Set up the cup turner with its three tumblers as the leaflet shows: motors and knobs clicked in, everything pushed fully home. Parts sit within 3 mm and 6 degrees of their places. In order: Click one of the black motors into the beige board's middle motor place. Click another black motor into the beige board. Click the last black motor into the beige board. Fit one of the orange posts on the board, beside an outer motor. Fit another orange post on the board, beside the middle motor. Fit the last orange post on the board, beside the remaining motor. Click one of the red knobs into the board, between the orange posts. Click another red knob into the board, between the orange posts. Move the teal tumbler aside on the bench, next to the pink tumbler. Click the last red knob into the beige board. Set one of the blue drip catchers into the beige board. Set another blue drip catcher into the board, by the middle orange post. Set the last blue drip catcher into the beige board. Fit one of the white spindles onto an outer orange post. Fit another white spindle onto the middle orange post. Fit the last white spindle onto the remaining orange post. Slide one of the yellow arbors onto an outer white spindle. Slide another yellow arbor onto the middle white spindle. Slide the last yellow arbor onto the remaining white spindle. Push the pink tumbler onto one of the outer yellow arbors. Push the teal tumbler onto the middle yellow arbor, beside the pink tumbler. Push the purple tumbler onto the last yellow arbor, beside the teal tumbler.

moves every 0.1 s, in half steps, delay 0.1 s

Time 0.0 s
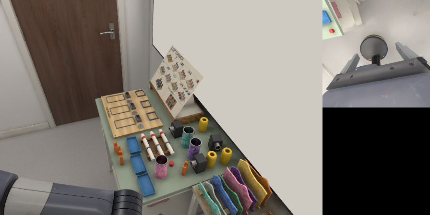C541 R486680305501600500546499411110e406596304

hold
B501503500
B504509499
R499500501 B509518497
B514527495
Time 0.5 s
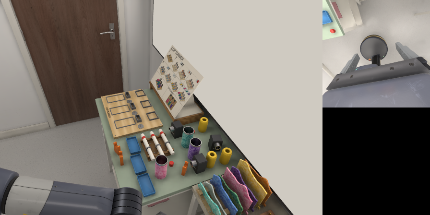C541 R486680309501600500546500411110e406596308

B518536494
B520542494
B523549493
B526553491
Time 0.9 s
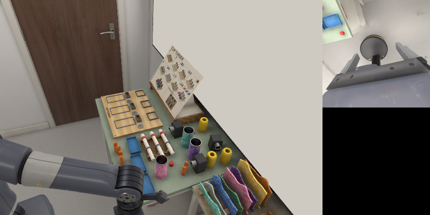C541 R486680327501600500544500410110e406596327

B529558490
B530560491
B530561491
B529560491
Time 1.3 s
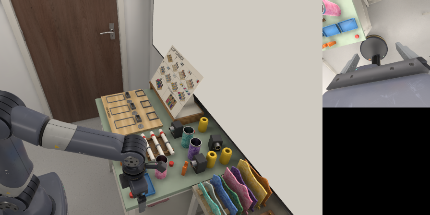C541 R487680353501600500541499409110e407596355

B528558491
B527554491
B525550492
B521543493
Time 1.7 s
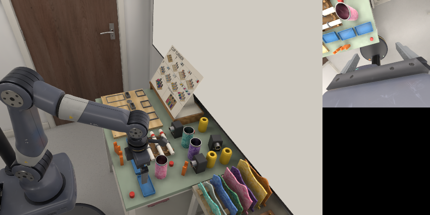C541 R488680377501600500539499408110e408596381

B518537494
B514529496
B510521497
B505511498
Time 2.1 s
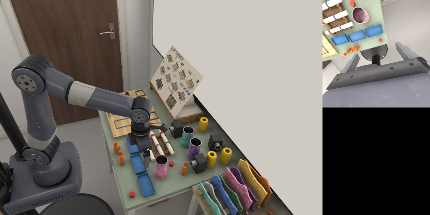C541 R489680390501600499538499407110e409596395

hold
hold
hold
hold
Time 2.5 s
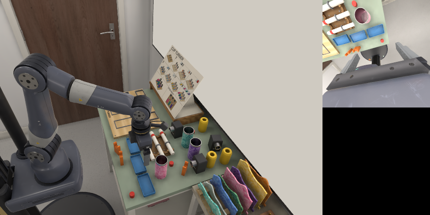C541 R489680390501600500537499407110e409596396

R503502508500500500460
R509506519500500500460
R520514537500500500461
R529518554
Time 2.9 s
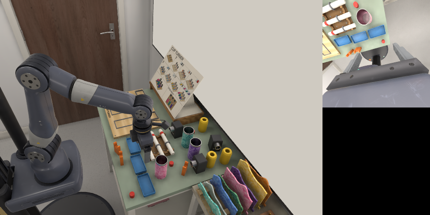C541 R491682395500600500537499407087e411596397

R537524569
R541528579500498500500
R546530586
R544528585
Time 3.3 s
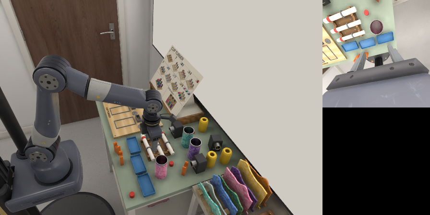C541 R500688411500600499538499408066e422600402

R544530587
R544528585
R544530585
R543530583501498499500
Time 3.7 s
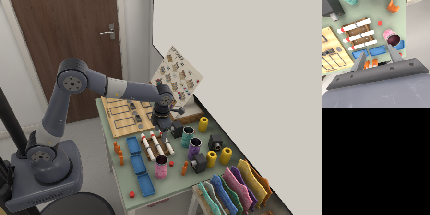C541 R510694431500600499538499408066e434607410

R544528585
R544528585
R544530585
R544530585
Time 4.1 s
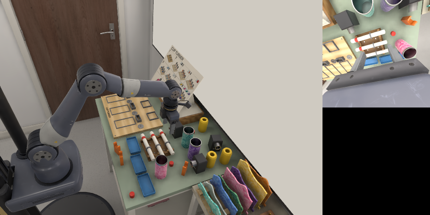C541 R520701450500600499539499408066e445618420

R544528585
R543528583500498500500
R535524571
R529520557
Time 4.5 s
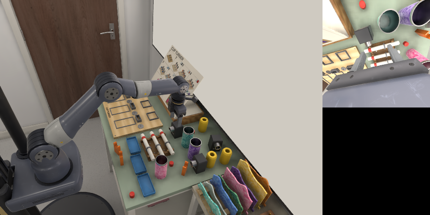C541 R530707468500600499540499408066e455634431

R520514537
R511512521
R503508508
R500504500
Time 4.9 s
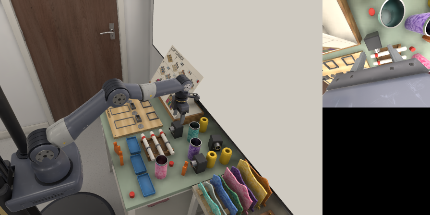C541 R533710474500600499540499408066e459642435

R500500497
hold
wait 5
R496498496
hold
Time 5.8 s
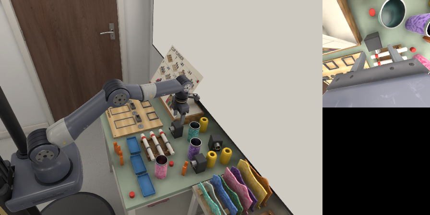C541 R533710474500600499540499408066e459641435

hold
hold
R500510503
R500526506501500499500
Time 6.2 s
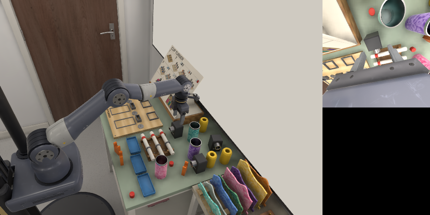C541 R533711474500600499540499408066e459642435

R500544508
R500552508
R500556506
R500552500
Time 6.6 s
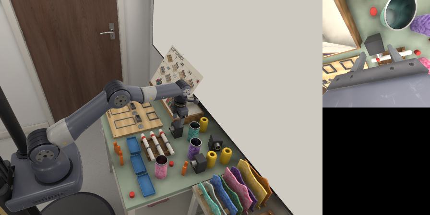C541 R533721476501600500540500408066e460646436

R497550497
R499546499
R499538499
R500522497
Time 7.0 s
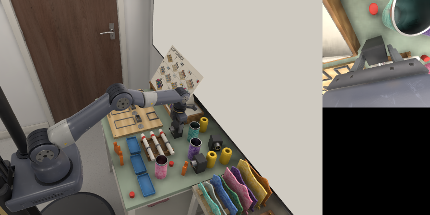C541 R533732476501600500540500408066e462650437

hold
hold
R499498499
hold
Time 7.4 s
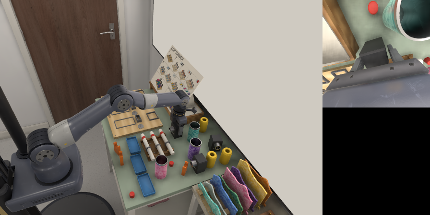C541 R533734476501600500540500408066e462650437

R499500499500500500460
R499498499500500500460
R499498499500500500460
R499498499500500500490
R499496499500500500490
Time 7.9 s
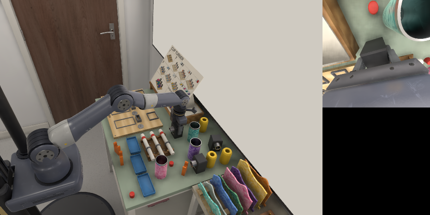C541 R533734476501600500540499408056e462651437

R499486499500500500490
R499470499
R499444499
R497422500
R492412509
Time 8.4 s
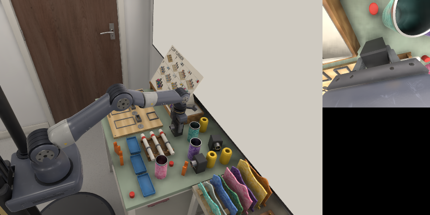C541 R533726476501600500540499408056e460646437

R482418519
R467434538
R454450556
R445466569500502500500
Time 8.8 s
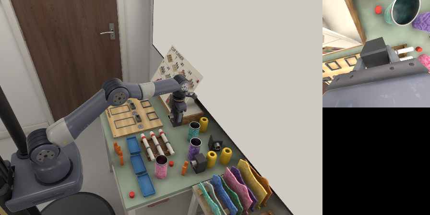C541 R528710483501600500540499408056e455641440

R439474577
R437486580
R435492582
R434500580
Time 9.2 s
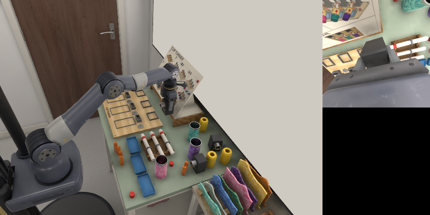C541 R515706500501600500539499408056e448639448

R435508579501502499500
R436516577
R436522577
R439528577
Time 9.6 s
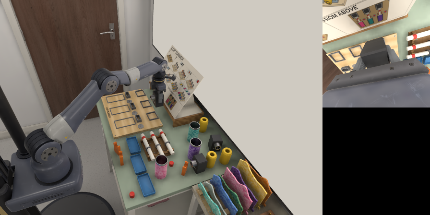C541 R501709518501600500538499408056e442643458

R439534574500502500500
R447532563
R457530553
R469526537
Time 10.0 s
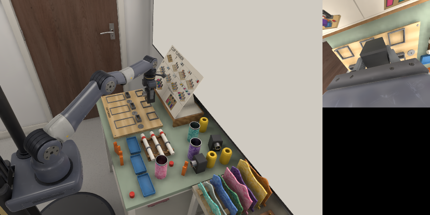C541 R489717534501600500537499407056e438653467

R481524521
R493520507
R497520500
R498514496
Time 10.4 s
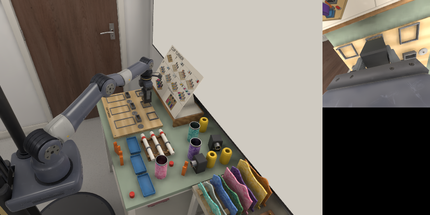C541 R486723539501600500537499407056e437657469

R498506496
hold
hold
hold
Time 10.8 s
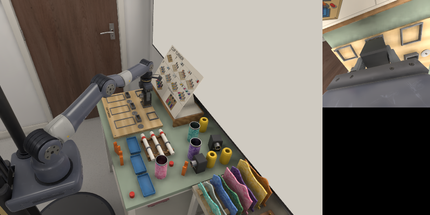C541 R485725538501600500537499407056e437657469

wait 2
R497498497
R497502497501500501500
R497504497
R497508494
R496514496
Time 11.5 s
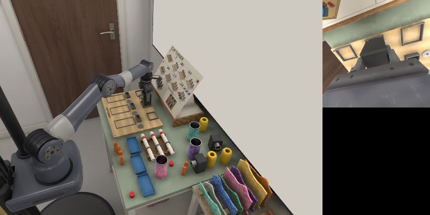C541 R485726538501600500537500407056e437657469

R499518499
R499520499
R500518497
R500520497
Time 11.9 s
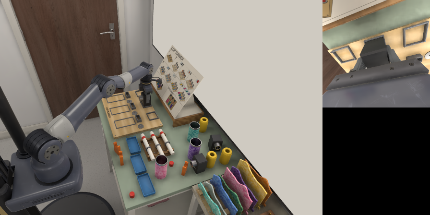C541 R485729538501600501537500407056e437658469

R500522497
hold
hold
R500504497
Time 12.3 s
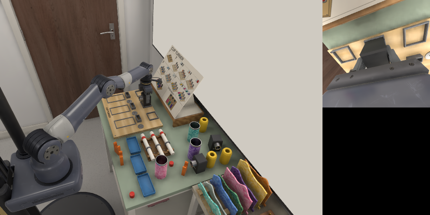C541 R485729538501600500537500407056e437659469

R500492497
R500488497
hold
hold
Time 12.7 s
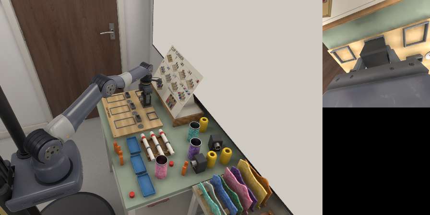C541 R485729538501600500537500407056e437658469

R500490497500500500522
hold
hold
hold
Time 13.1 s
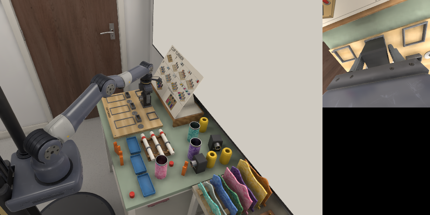C541 R485728538501600501537500407078e437657469

hold
hold
R498492496
R500480497
R499458499
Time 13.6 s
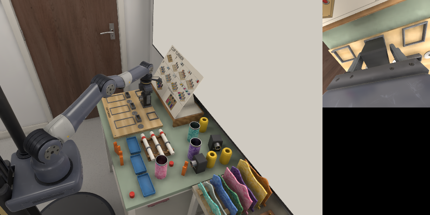C541 R485727538501600500537500407078e437657469

R499432499
R501418490501500499500
R508424477501502499500
R520438458501504496500
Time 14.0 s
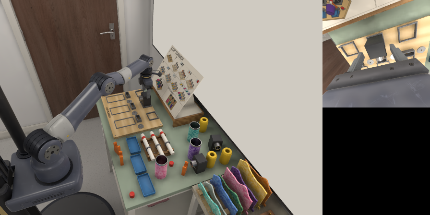C541 R485713537501600501537500407078e436650466

R530464438501504493500
R537482419502506489500
R543494406504508487500
R547500402504508487500
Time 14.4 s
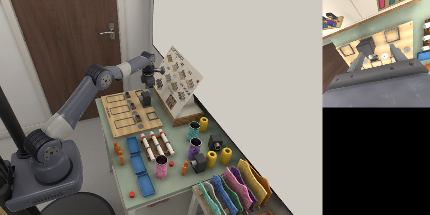C541 R493707523508600502533500406078e436632455

R550502402502506489500
R554500406502506489500
R560500409502508486500
R566502414502508486500
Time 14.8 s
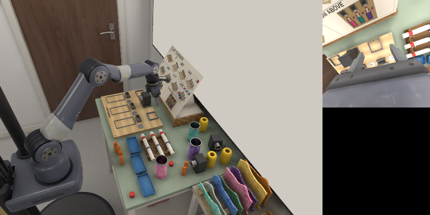C541 R505707502517598504528499404078e437623443

R573500421502508489500
R578500425502508489500
R579502423502508486500
R581502425502508486500
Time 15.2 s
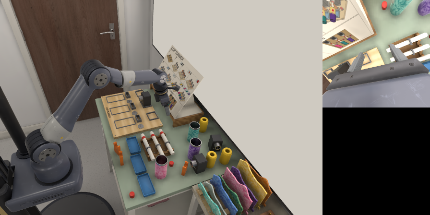C541 R521708485527596505522499402078e442622435

R584500430504506487500
R591500434504506487500
R591500443502508489500
R596502447501508487500
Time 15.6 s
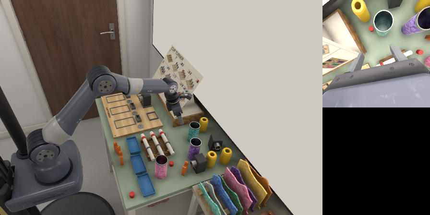C541 R540708471536593505517499401078e451627429

R596502450501506487500
R596500453502506489500
R599498452504506487500
R592500457502506489500
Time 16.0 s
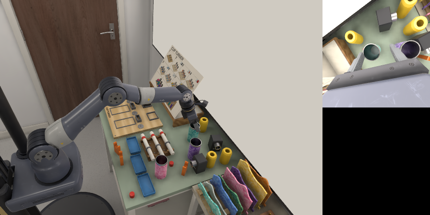C541 R562709460543590504512499401078e462640426

R582500462502506489500
R564510469503504491500
R540524480
R519534491501502496500
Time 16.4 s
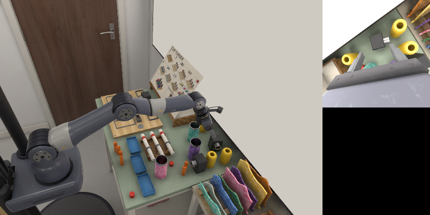C541 R578711452549587504508500400078e470656423

R507534495
R500522497
R499514499
hold
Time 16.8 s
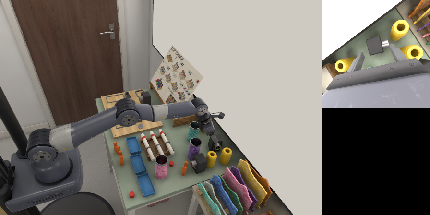C541 R580717451550586504507500400078e471658423

R497500500
hold
hold
hold
R497502500
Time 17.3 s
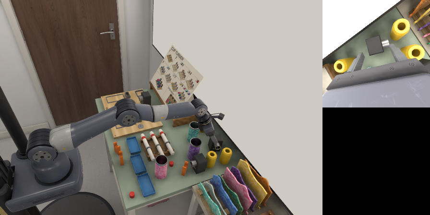C541 R580718451550586504507500400078e471658423

R497508503
R497520503
R497530503
R497534500499502501500
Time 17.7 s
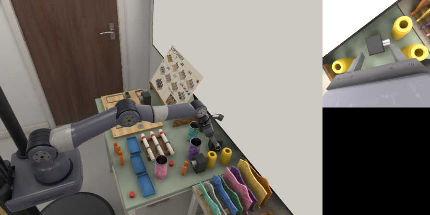C541 R580722452550586504507501400078e471660424

R497528500
R499514499
hold
hold
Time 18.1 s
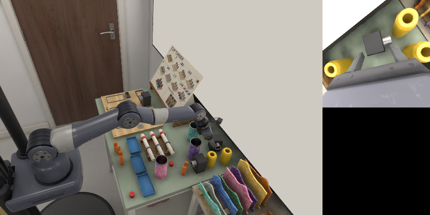C541 R580726452550587503506500400078e471662424

hold
R497498500500498500460
R497498500500498500460
R499498499501500499460
R499498499501500499460
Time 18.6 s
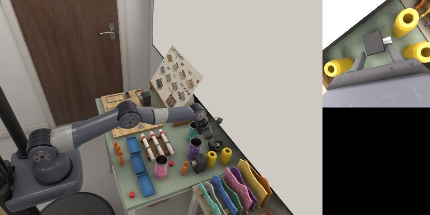C541 R580726453550587504507500400057e471662424

R497498497500500500460
R497498497500500500460
R499498499500500500490
R499498499500500500490
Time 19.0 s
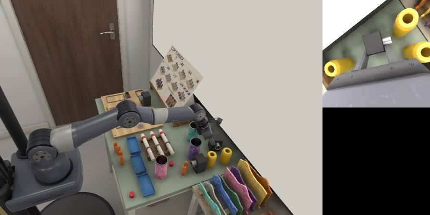C541 R580726452550586504507500400050e471661424

R499492499500500500490
R499484499
R497468497
R493454496
